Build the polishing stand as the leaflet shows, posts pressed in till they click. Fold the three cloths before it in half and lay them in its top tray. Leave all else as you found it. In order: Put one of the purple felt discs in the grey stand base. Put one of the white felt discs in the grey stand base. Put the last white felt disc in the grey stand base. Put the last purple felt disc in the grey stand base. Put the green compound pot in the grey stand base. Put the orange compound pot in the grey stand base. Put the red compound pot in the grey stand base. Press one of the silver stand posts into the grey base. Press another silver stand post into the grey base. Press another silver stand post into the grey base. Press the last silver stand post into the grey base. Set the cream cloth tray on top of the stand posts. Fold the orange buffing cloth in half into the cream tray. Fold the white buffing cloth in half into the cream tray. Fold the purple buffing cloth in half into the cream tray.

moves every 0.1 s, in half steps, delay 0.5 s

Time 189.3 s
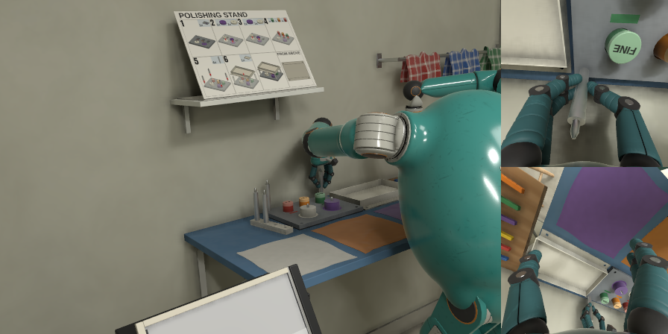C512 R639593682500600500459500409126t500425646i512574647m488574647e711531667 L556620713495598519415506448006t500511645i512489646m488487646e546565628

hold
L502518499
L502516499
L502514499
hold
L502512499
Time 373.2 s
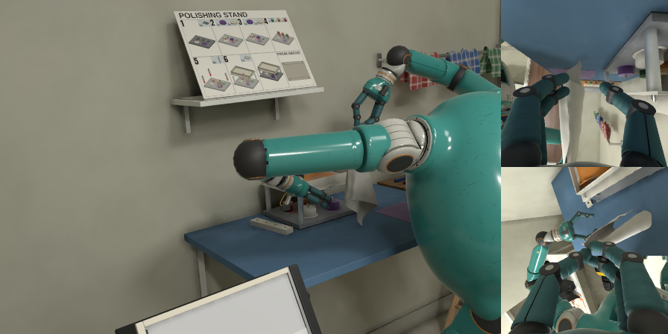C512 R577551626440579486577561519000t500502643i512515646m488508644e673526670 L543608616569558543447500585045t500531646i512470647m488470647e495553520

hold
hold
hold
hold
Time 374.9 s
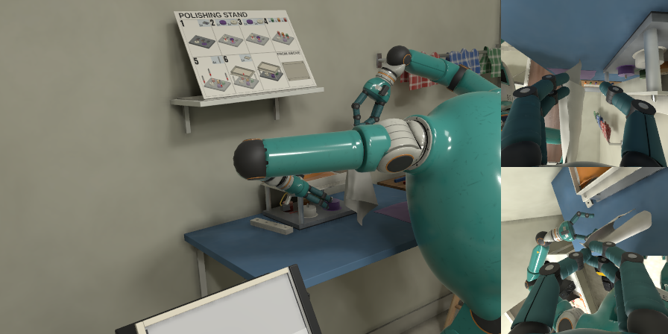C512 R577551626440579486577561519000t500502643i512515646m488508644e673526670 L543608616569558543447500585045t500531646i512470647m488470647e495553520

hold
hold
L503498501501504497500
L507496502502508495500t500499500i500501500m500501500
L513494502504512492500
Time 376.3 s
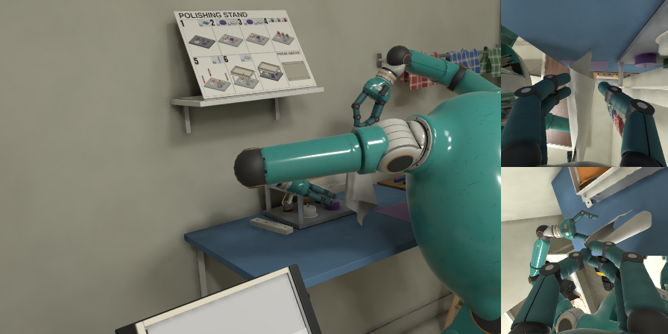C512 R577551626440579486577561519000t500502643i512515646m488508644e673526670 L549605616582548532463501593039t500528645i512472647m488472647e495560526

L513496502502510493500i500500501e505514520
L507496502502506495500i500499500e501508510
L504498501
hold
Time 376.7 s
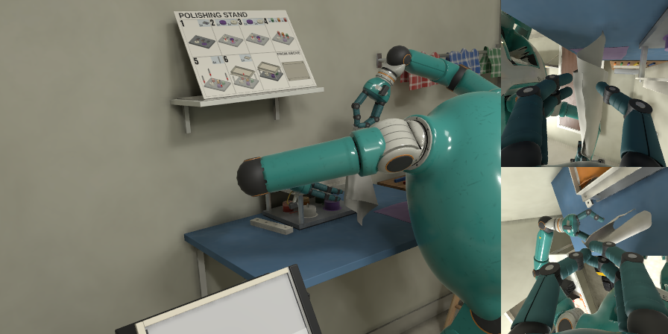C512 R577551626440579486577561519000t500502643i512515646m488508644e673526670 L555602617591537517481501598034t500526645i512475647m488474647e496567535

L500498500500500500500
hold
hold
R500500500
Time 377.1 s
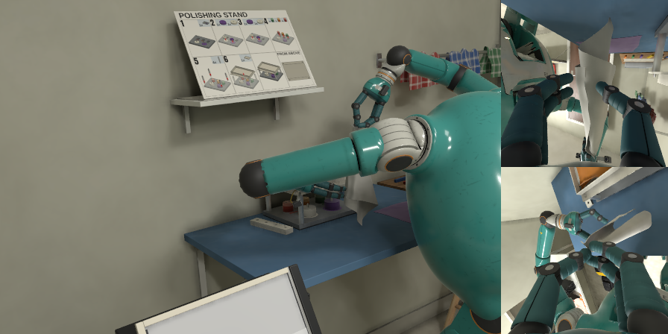C512 R577550626440579486577561519000t500502643i512515646m488508644e673526670 L558601618594532510490500599033t500526646i512475647m488475647e497569539

hold
hold
hold
hold
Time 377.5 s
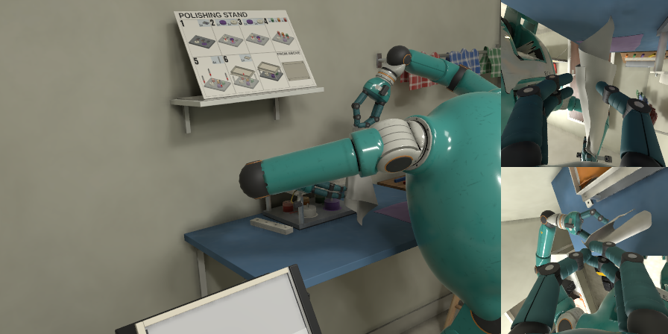C512 R577551626440579486577561519000t500502643i512515646m488508644e673526670 L558601617595531509490500600034t500526646i512475647m488475647e497569540

hold
hold
hold
hold
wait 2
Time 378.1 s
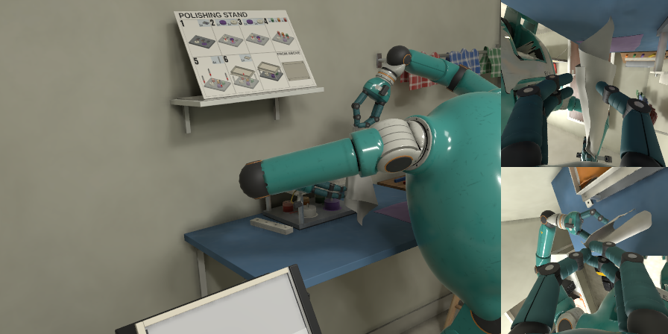C512 R577551626440579486577561519000t500502643i512515646m488508644e673526670 L558601617595531509490500600034t500526646i512475647m488475647e497569539

hold
hold
hold
hold
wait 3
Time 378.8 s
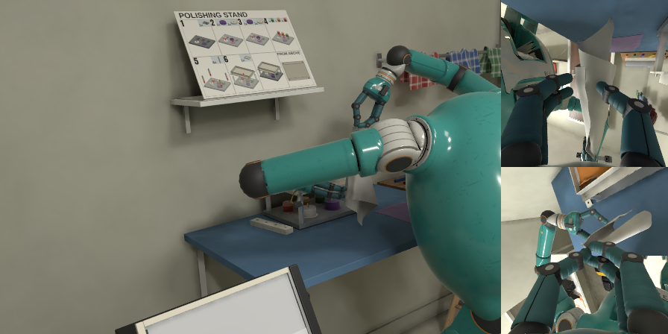C512 R577551626440579486577561519000t500502643i512515646m488508644e673526670 L558601617595531509490500600034t500526646i512475647m488475647e497569539

hold
hold
hold
hold
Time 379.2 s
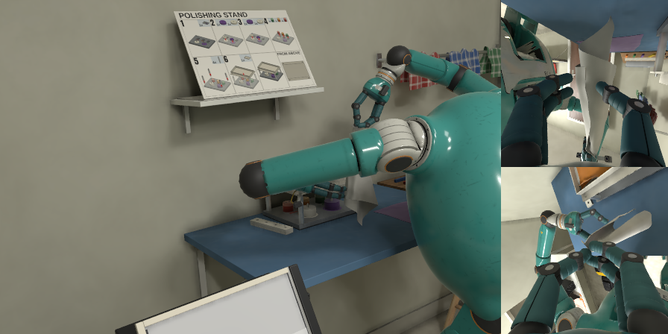C512 R577551626440579486577561519000t500502643i512515646m488508644e673526670 L558601617595531509490500600034t500526646i512475647m488475647e497569539

hold
hold
hold
hold
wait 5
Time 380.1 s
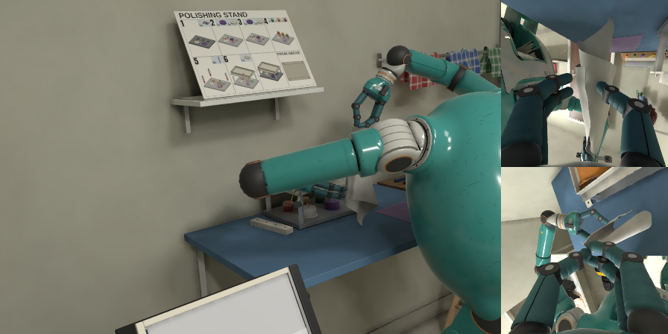C512 R577551626440579486577561519000t500502643i512515646m488508644e673526670 L558601617595531509490500600034t500526646i512475647m488475647e497569539

hold
hold
hold
hold
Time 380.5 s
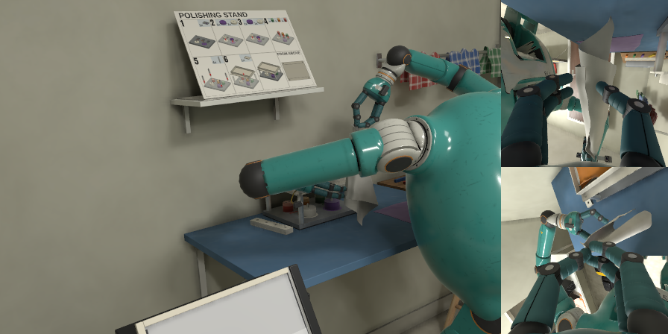C512 R577551626440579486577561519000t500502643i512515646m488508644e673526670 L558601617595531509490500600034t500526646i512475647m488475647e497569539

hold
hold
hold
hold
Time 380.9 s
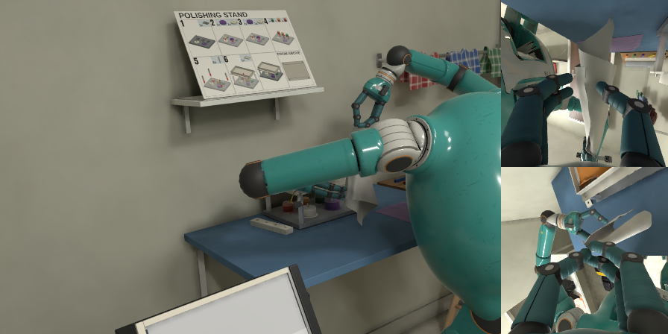C512 R577551626440579486577561519000t500502643i512515646m488508644e673526670 L558601617595531509490500600034t500526646i512475647m488475647e497569539

hold
hold
hold
hold
L499500498t500501499m500499500
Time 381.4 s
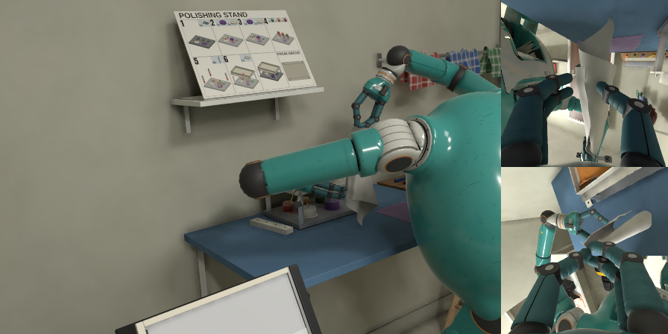C512 R577551626440579486577561519000t500502643i512515646m488508644e673526670 L558601617595531509490500600034t500526646i512475647m488475647e497569539

L501500497t500503499i500497500m500497500
L504502494
L506502492t500504500i500496500m500496500
L509504490t500504500i500496500m500496500
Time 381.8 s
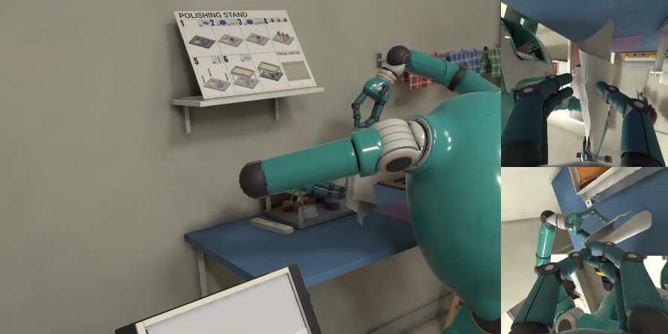C512 R577551626440579486577561519000t500502643i512515646m488508644e673526670 L558601617595531509490500600034t500526646i512475647m488475647e497569539

L512506492
L516508492498498501500
L521506495m500499500
L520506497500500500500
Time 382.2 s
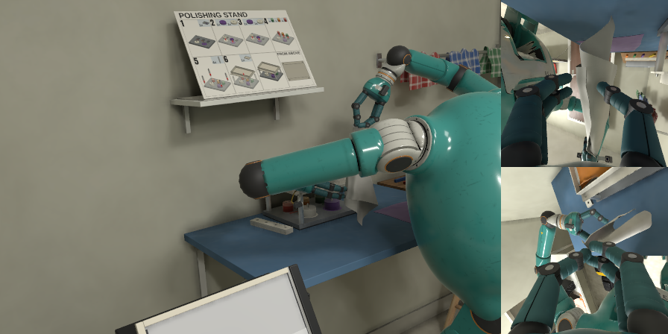C512 R577551626440579486577561519000t500502643i512515646m488508644e673526670 L559601617595531509490500600039t500528645i512473647m488473647e497569538

L516504499
L511504501
L506502500
L504502499
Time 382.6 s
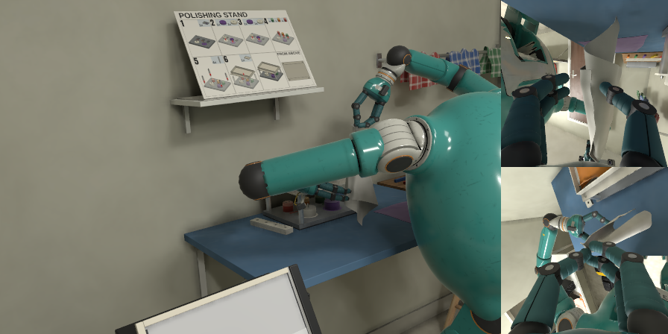C512 R577551626440579486577561519000t500502643i512515646m488508644e673526670 L561602615594531509490500599045t500532645i512469647m488470647e497570537

L502500499
hold
hold
hold
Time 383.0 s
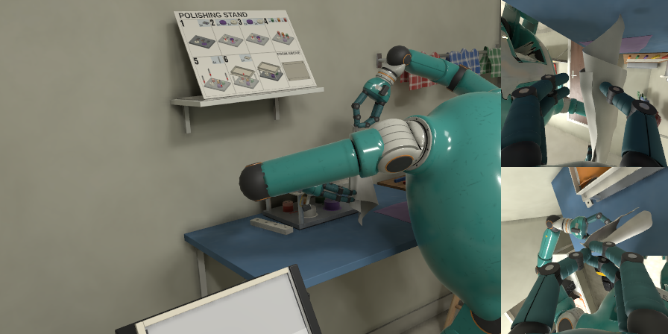C512 R577551626440579486577561519000t500502643i512515646m488508644e673526670 L565603615594531510490500599046t500532645i512469647m488469647e497570538

hold
hold
hold
hold
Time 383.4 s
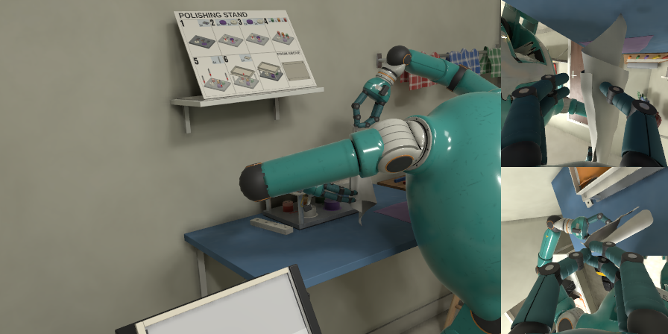C512 R577551626440579486577561519000t500502643i512515646m488508644e673526670 L565603615594531509490500599046t500532645i512469647m488469647e497571538

hold
hold
hold
hold
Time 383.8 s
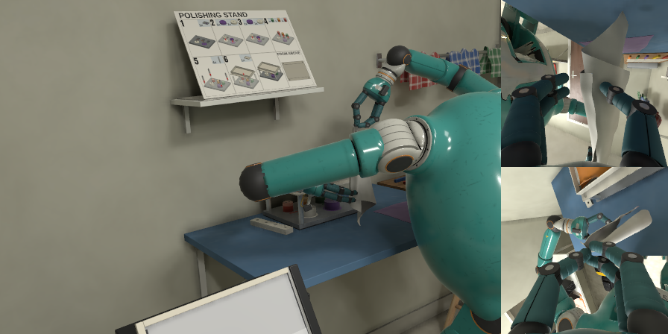C512 R577551626440579486577561519000t500502643i512515646m488508644e673526670 L565603615594531509490500599046t500532645i512469647m488469647e497571538

hold
hold
hold
hold
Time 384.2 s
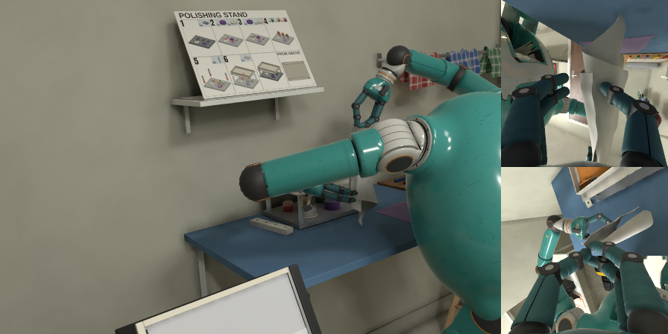C512 R577551626440579486577561519000t500502643i512515646m488508644e673526670 L565603615594531509490500599046t500532645i512469647m488469647e497571538

hold
hold
hold
hold
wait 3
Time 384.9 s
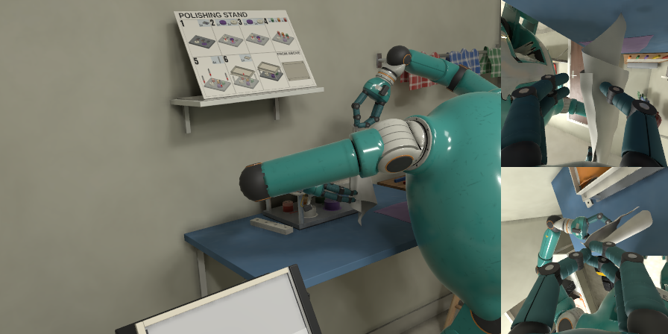C512 R577551626440579486577561519000t500502643i512515646m488508644e673526670 L565603615594531509490500599046t500532645i512469647m488469647e497571538

hold
hold
hold
hold
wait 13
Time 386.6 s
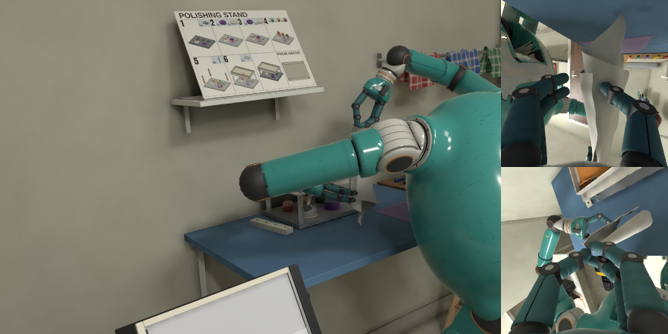C512 R577551626440579486577561519000t500502643i512515646m488508644e673526670 L565603615594531509490500599046t500532645i512469647m488469647e497571538

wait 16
Li500501500m500501500
L502500499t500497500i500503500m500503500
L503502497
L505502496i500503500m500503500
L504502494t500499500i500501500m500501500
L504502494t500496499i500504499m500504499
L504500492t500496500i500505500m500505500
L503500490t500496500
L502500489t500497501i500504501m500504501
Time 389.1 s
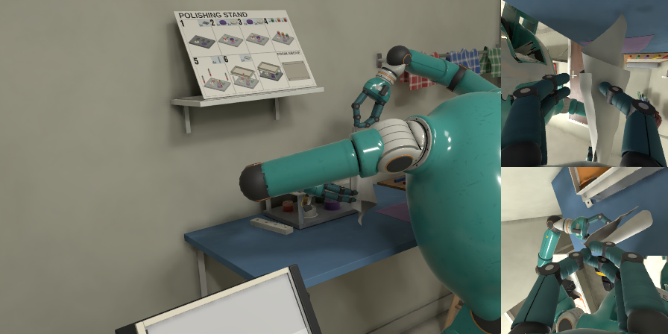C512 R577551626440579486577561519000t500502643i512515646m488508644e673526670 L566603614594531509490500599042t500530645i512471647m488471647e497571537

L501500489t500496500i500505500m500505500
L499500490t500496500i500505500m500505500
L499500492t500495500i500504500
L502500495t500499500i500502500m500501500
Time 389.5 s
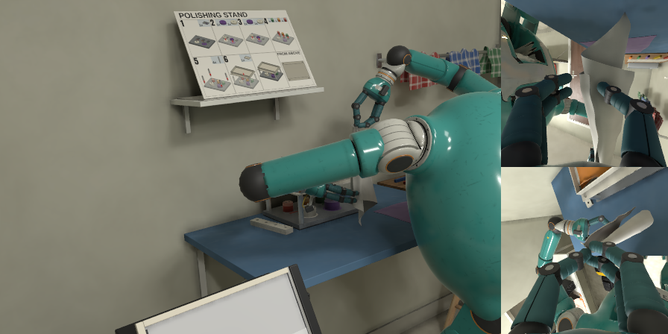C512 R577551626440579486577561519000t500502643i512515646m488508644e673526670 L567604613594531510490500599035t500527645i512475646m488475646e497571536

L501500497t500496499i500504499m500504499
Lt500499500i500502500m500501500
Lt500495499i500504499m500504499
Lt500500501i500501500m500501500
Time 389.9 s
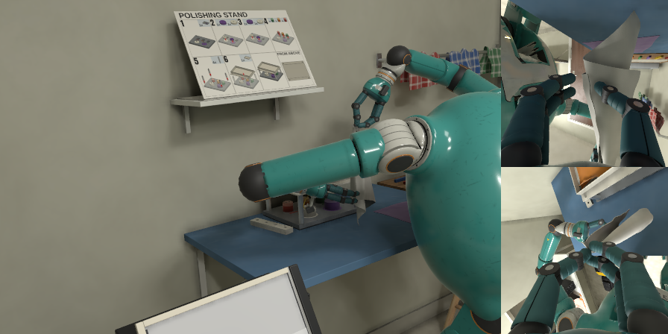C512 R577551626440579486577561519000t500502643i512515646m488508644e673526670 L567604611594531510490500599026t500523645i512480647m488480647e497570534

Li500499500m500499500
hold
hold
hold
hold
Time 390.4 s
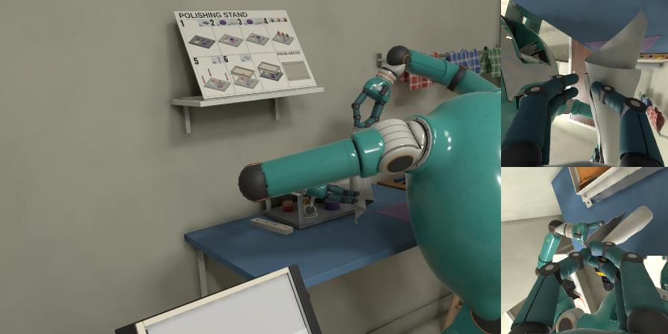C512 R577551626440579486577561519000t500502643i512515646m488508644e673526670 L567604610594531509490500599018t500518645i512484646m488483646e496570534

hold
hold
hold
hold
hold
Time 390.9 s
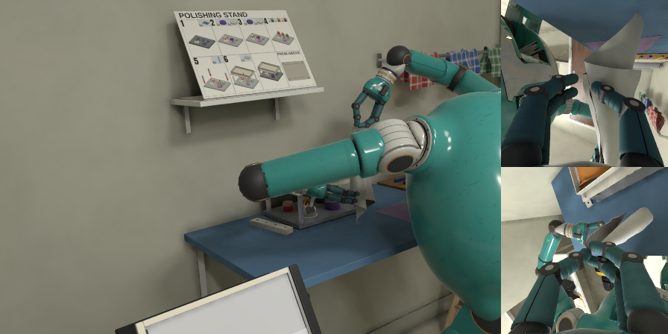C512 R577551626440579486577561519000t500502643i512515646m488508644e673526670 L567604610594531509490500599019t500519646i512483646m488483646e497570534

hold
hold
hold
hold
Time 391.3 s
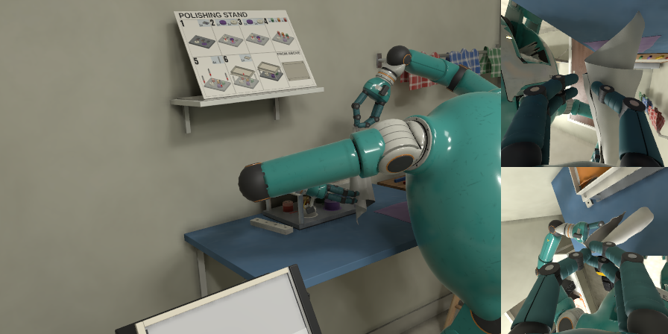C512 R577551626440579486577561519000t500502643i512515646m488508644e673526670 L567604610594531509490500599019t500519646i512483646m488483646e497570534

hold
hold
hold
hold
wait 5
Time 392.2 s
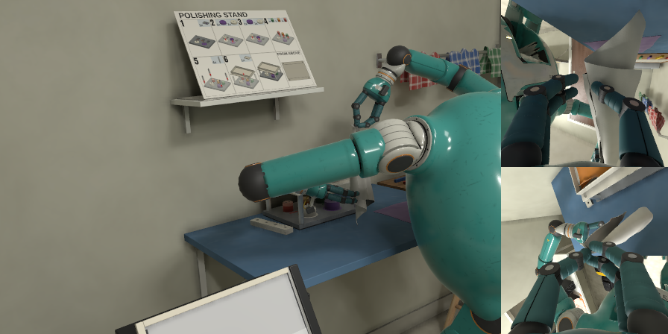C512 R577551626440579486577561519000t500502643i512515646m488508644e673526670 L567604610594531509490500599019t500519646i512483646m488483646e497570534

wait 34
L494498500t500501500i500499500m500499500
L487496500t500503500i500497500m500497500
L475492502
L467490503t500504500i500496500m500496500
L459488503i500496500m500497500
L454488501501498502500t500503500i500496500m500496500
L457490498501492502500t500503500i500496500
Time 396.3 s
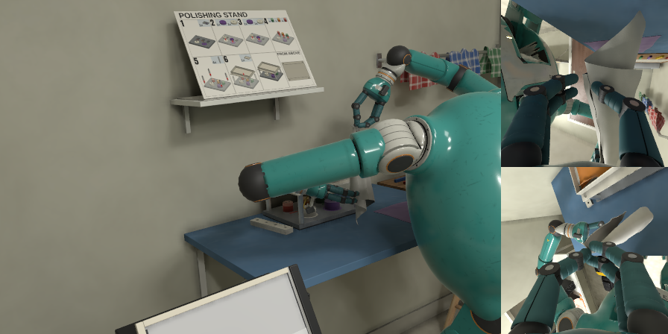C512 R577551626440579486577561519000t500502643i512515646m488508644e673526670 L566603610594531510490500599020t500519646i512483646m488482646e496569533

L462494494501486502500t500503500i500496500m500496500
L469498489499480503500
L474500486499476503500t500503500i500497500m500497500
L474500486499472503500
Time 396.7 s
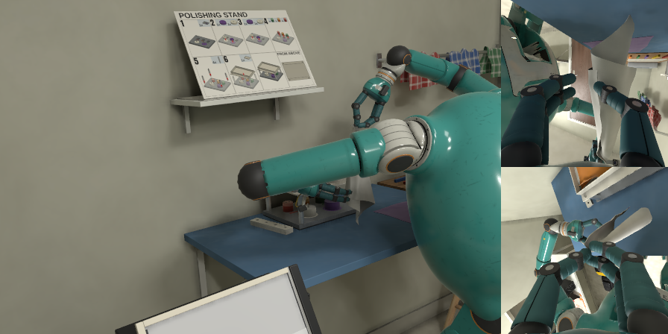C512 R577551626440579486577561519000t500502643i512515646m488508644e673526670 L560602610594531509490500599027t500523646i512479646m488479646e496568533

L473502484499472503500t500503500i500498500m500498500
L476502485499472503500
L478502484499474503500i500498500m500498500
L481500487499478503500i500499500
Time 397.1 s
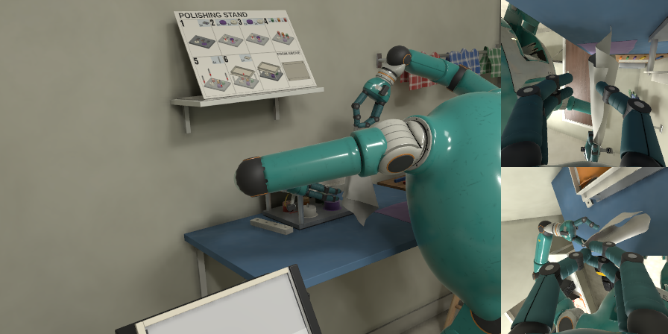C512 R577551626440579486577561519000t500502643i512515646m488508644e673526670 L551600609592533521478500598035t500526646i512474647m488474646e495563524

L486502490499482503500
L489502493500488500500
L492500496500492500500
hold
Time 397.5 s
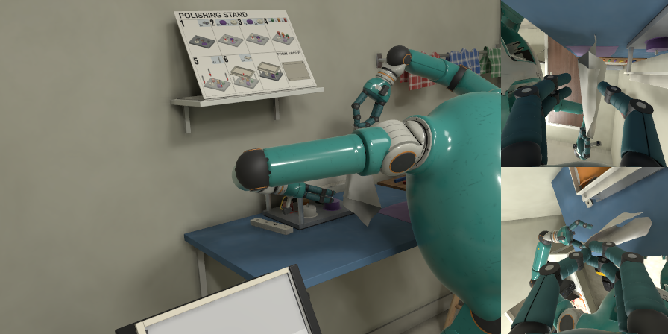C512 R577551626440579486577561519000t500502643i512515646m488508644e673526670 L546600607586535537461500592040t500529646i512472647m488472646e496557515

hold
hold
R500500500499504498500
R500498500501510496500
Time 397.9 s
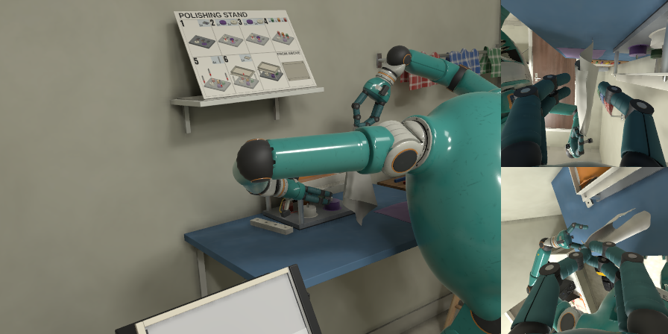C512 R577551626440579486577561519000t500502643i512515646m488508644e673526670 L543601605580536548449500586041t500530646i512471647m488471646e498551508

R499498498501516491500
R499498498500522487500
R497496499499528485500e474462486
R497496499501532485500
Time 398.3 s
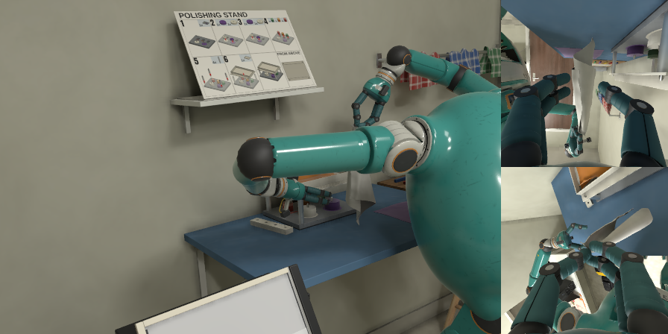C512 R577551626440579486577561519000t500502643i512515646m488508644e673526670 L542601605579537549448500585041t500530646i512471647m488471646e498551508

R499494498501534483500
R499496498500534481500
R497496499501534483500
R497496499499534484500
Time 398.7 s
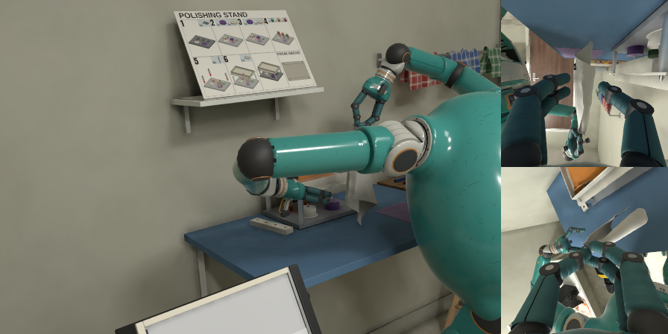C512 R577550626444582493582557510000t500502643i512515646m488508644e670522669 L542601605579537549448500585041t500530646i512471647m488471646e498551508

R499496498497534484500
R497494499495534485500
R497496499493534485500e474478479
R497496499493534485500
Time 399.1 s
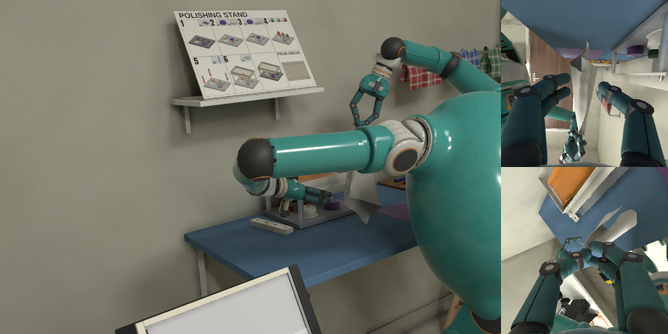C512 R577549626454589505588546488000t500502643i512515646m488508644e663514665 L542601605579537549448500585041t500530646i512471647m488471646e498551508

R500496500493534485500
R498494501494534487500
R498496501492534488500
R498498501492534488500
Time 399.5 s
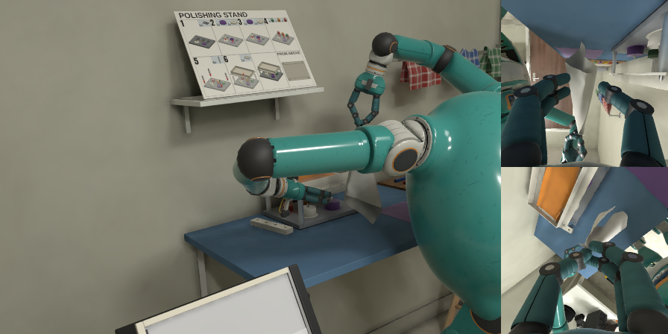C512 R576549626467594512587535465000t500502643i512514646m488509644e655509660 L542601605579537549448500585041t500530646i512471647m488471646e498551508

R498500501492536490500e487488486
R497500499491536492500
R498500501492536494500
R501500502492536494500
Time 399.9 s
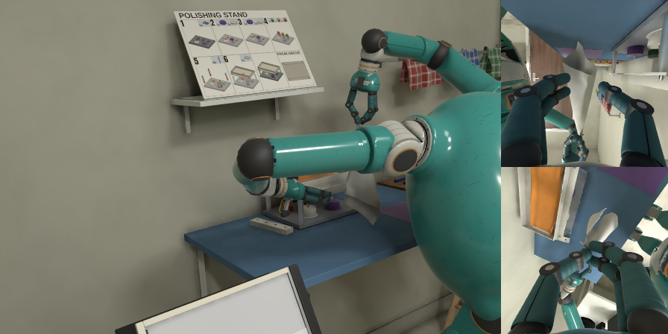C512 R576548626481597514578524442000t500502643i512514646m488509644e650505656 L542601605579537549448500585041t500530646i512471647m488471646e498551508

R501500502492536494500
R498500501490536495500
R498500501492536496500e496496495
R500500500495538498500i500494498
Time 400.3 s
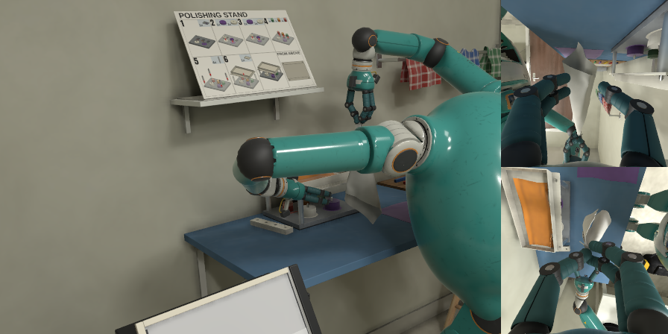C512 R576547626491599511561514422000t500502643i512514646m488509644e646503653 L542600605579537549448500585041t500530646i512471647m488471646e498551508

R500500500496538499500
R500500500496538499500
R500498500496536499500m500497499e504488494
R500500500497536499500
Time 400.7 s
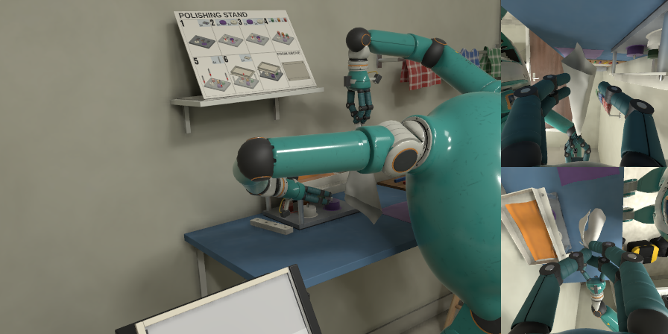C512 R576547626497600505538506408000t500502643i512514646m488509644e644503652 L542601605579537549448500585041t500530646i512471647m488471646e498551508

R500500500498538501500
R500502500498538501500
R500498500500538500500t500505498
R500500500500538500500
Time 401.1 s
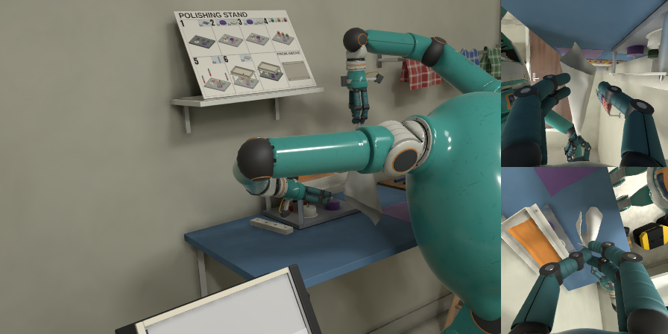C512 R576548626500600502507502400000t500502643i512513646m488509644e645502651 L542601605579537549448500585041t500530646i512471647m488471646e498551508

R500500500500536500500e504488492
R500500500500538500500t500501498i500496499m500496499
R500500500500538500500
R500502500500536500500t500499499i500498500m500498500
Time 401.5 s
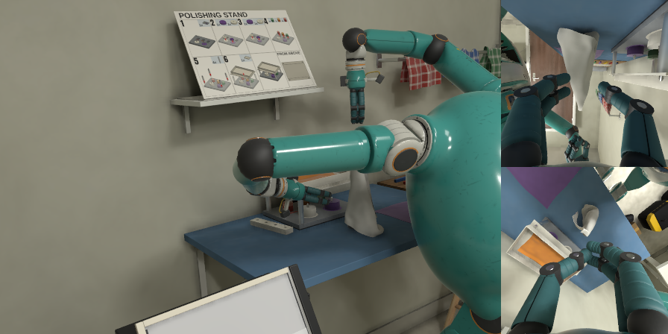C512 R576547626500600500483500401000t500503643i512511645m488509645e645500650 L542601605579537549448500585041t500530646i512471647m488471646e498551508

R500500500500536500500t500496501i500502501m500501501
R500498500500538500500t500497501e505486490
R500500500500538500500
R500500500500538500500
